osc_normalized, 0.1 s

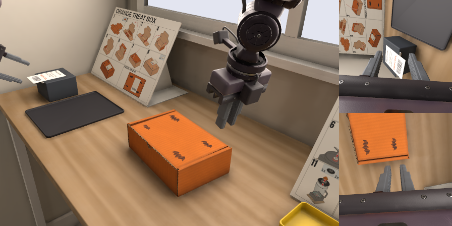R 476 -189 164, 4 26 -97, 99 -14 0, 17. L 247 451 140, 83 5 -55, -55 -2 -83, 50. Base. Camera 38 -542 471, 56 69 -47, 78 -63 0

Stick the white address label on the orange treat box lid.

[0.000, 0.000, 0.000, 0.000, 0.000, 0.000, 0.70, -0.045, 0.160, -0.018, 0.016, -0.038, 0.008, 0.09, 0.000, 0.000, 0.000]
